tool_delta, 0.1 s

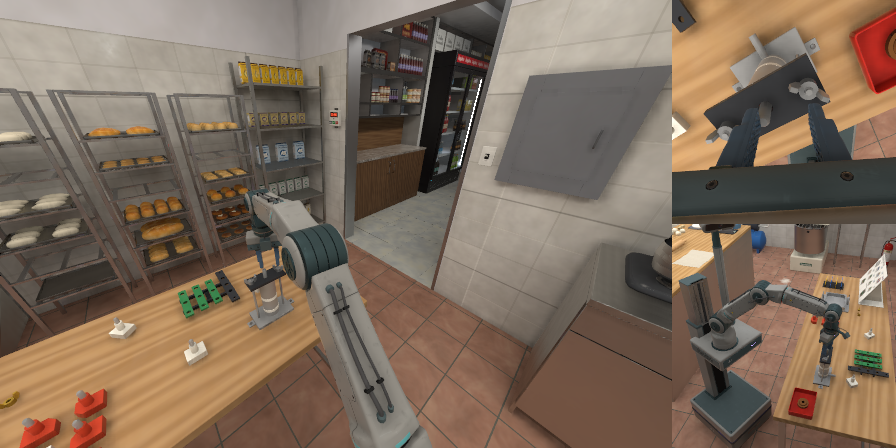R -227 473 616, 0 100 0, 96 0 28, 42. Base. Camera 697, 0 46 89, 100 0 0

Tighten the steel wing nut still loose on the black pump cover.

R507515501500500454500 B500500500
